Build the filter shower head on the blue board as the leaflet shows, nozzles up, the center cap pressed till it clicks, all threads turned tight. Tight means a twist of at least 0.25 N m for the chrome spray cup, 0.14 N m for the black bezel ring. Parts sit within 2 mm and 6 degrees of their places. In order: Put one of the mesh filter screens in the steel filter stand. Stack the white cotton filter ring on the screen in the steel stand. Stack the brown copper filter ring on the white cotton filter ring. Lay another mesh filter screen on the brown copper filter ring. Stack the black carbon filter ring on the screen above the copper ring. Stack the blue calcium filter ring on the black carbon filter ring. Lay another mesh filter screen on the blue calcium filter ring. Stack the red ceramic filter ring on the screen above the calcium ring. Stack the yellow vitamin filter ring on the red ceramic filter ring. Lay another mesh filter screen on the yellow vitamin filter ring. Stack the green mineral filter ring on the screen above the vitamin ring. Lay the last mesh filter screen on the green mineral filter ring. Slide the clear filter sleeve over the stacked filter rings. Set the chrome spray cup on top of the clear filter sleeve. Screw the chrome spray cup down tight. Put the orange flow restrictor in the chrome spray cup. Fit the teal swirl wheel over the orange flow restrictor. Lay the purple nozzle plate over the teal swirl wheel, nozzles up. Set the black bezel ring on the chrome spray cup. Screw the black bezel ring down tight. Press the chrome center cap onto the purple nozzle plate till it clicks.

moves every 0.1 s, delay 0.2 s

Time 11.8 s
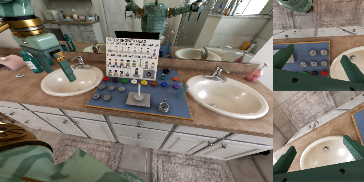C545 R629549293500600499409501541110e630521225 L435548317500600500409500541110e391486260

hold
B501499502
B504497506
R500500500 B509494512
B513491518
B517488523
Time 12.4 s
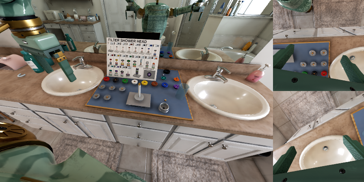C545 R629549293500600500409501541110e630521224 L435548317500600500409500541110e390486261

B520486528
L500499499 B524485533
B526483536
B528482538
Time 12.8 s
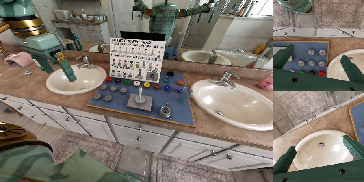C545 R629549293500600499409501541110e630521226 L435548317500600500409500541110e391486261

B530481540
B530480541
B529480541
B529481539
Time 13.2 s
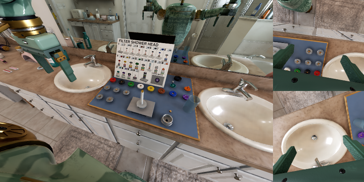C545 R629549293500600499409501541110e630521225 L435548317500600500409500541110e390486260

B528483537
B525484534
B521485530
B518487526
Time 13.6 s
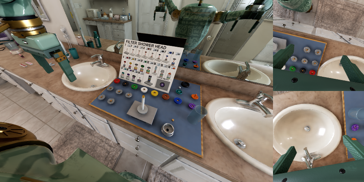C545 R629549293500600499409501541110e629521223 L435548317500600500409500541110e390486260

B515490520
B511493515
B506496508
hold
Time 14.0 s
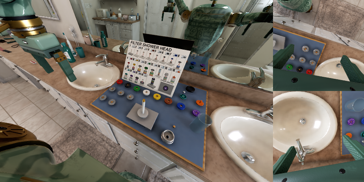C545 R629549293500600499409501541110e630521225 L435548317500600500409500541110e390486260

hold
hold
hold
R496502501499490501460 L505505503499510501460e494509514
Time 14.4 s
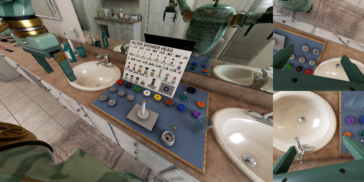C545 R629549293500600499409501541110e630521226 L435548317500600500409500541110e391486260

R491504501498478501460 L510511505498522502460e493515529
R485506503496465501460 L516519509496535503466
R482509504494456500490 L521523512496544504500
R481510504494450499500 L524526514496549504500
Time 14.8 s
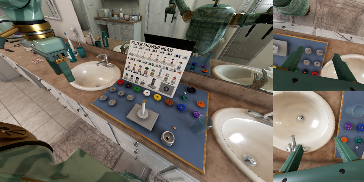C545 R626551293500600496401500513065e629520227 L439552319497600497424499565064e389490271

R482510504494449498500 L523527515497550505500
R482509503494449497500 L523527515498551505500
R481509504495448496500 L525527516500552506500
R481510505496448495500 L526527516501553506500
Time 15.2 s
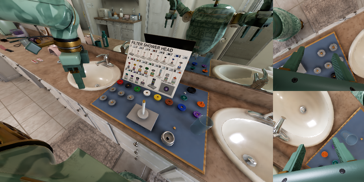C545 R618555295508599489417500444064e627516231 L448564326487599498486500599064e394496291

R482510506496448494500 L526527517502553505500e519516533
R482509507497448494500 L526527517504552504500e515520529
R481509508499448494500 L527527518505552504500e513521526
R481509508501449494500 L528526517506552503500e511522522
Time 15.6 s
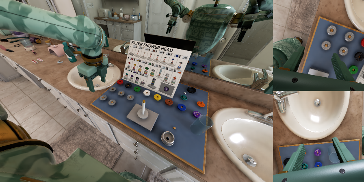C545 R610559297523597495480500402064e625514233 L459575333481597512557501582064e403502305

R481510508502449494500 L530526517507551502500e506526519
R480509509503449494500 L530526517507551500500
R479509509504449494500 L531526517507552499500
R480508509505449495500 L532525516508552498500
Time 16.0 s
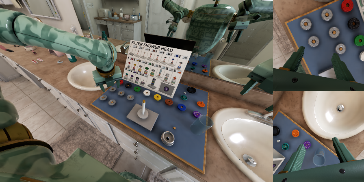C545 R602563301527595517552500415064e627516231 L470587341492595530598501522064e407512314

R480508508505449496500 L532525514508552497500e496519505
R481509507506449498500 L530524511508553496500e497511502
R481508506507450499500 L527522509507551495500e498505501
R481509505506455500500 L524521508505545494500e505505504
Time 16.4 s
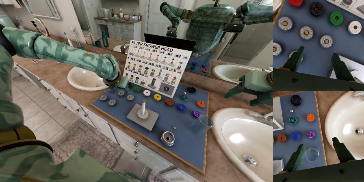C545 R593567305511592539596500473064e630522225 L483598347520592534587500450064e407520316

R481511505505463500500 L521521507504536494500e512502507
R485513504503478501500 L516519506502521496500e518496509
R489514502501492501500 L509516503501508498500e518496508
R494508501 L504508501
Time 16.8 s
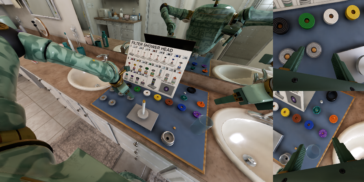C545 R585573307488588545597500526064e633528222 L492608351540589523550500414064e411521319

L501503500
hold
R500500499
R500500499
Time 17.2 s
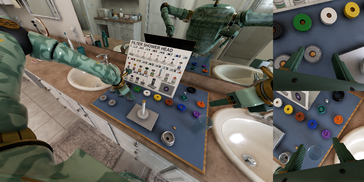C545 R584574307488588545597500526064e633529223 L493610351541588523550500413064e414520320

hold
L498504502
L496512506
L496517508
